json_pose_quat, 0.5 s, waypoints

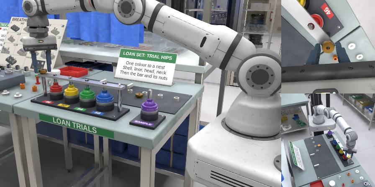R 781 177 113, 0 0 -100, 40 92 0, 36. Camera -105 752 359, 57 -76 -32, -80 -60 2
{"arm": {"position": [0.781, 0.177, 0.113], "rotation": [0.001, 0.204, 0.979, -0.002], "gripper": 0.036}}

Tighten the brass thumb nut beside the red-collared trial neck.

{"arm": {"rotation": [0.001, 0.181, 0.983, -0.001], "gripper": 0.022}}
